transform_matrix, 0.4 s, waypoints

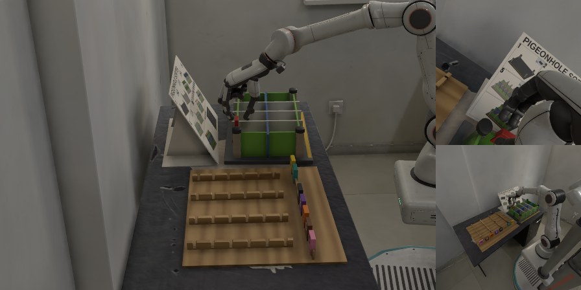R 713 -63 162, 9 -1 -100, 99 9 9, 29, tips 21 41 177, 34 91 178, 9 92 178, -14 57 94, -30 55 84. Base. Camera 462 1778 941, 16 -89 -43, -99 -16 -3
matrix: -0.086 0.992 0.088 0.713 0.996 0.087 -0.011 -0.063 -0.018 0.087 -0.996 0.162; gripper: 0.029; thumb: 0.021 0.041 0.177; index: 0.034 0.091 0.178; middle: 0.009 0.092 0.178; ring: -0.014 0.057 0.094; little: -0.030 0.055 0.084
base: 0.000 0.000 0.000

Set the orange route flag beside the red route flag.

matrix: -0.111 0.990 0.083 0.640 0.994 0.112 -0.007 0.068 -0.016 0.082 -0.996 0.162; middle: 0.009 0.091 0.178; little: -0.030 0.056 0.084
